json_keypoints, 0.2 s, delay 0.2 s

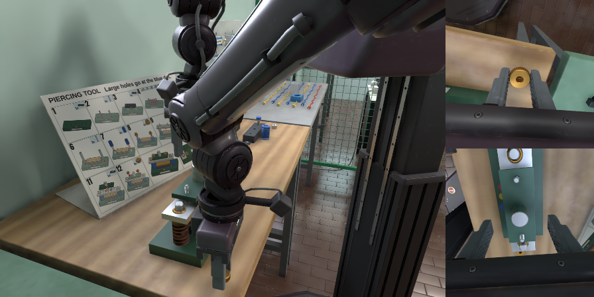R 364 1 177, 0 0 -100, 85 -52 0, 72. L 347 181 36, 0 0 -100, 43 90 0, 27. Base. Camera 422 571 427, -17 -90 -39, -98 19 0
{"right": {"points": [363.8, 1.3, 296.5, 324.8, 25.3, 176.4, 403.4, -23.0, 176.7]}, "left": {"points": [347.6, 181.4, 156.4, 357.5, 202.5, 36.4, 337.4, 160.3, 36.4]}, "base": [0.0, 0.0, 0.000]}

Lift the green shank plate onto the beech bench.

{"right": {"points": [363.3, 0.4, 290.8, 324.4, 24.8, 170.7, 403.0, -23.6, 170.8]}, "left": {"points": [347.0, 180.8, 152.8, 354.8, 197.7, 32.8, 338.9, 164.4, 32.8]}, "base": [-0.1, 0.0, 0.000]}
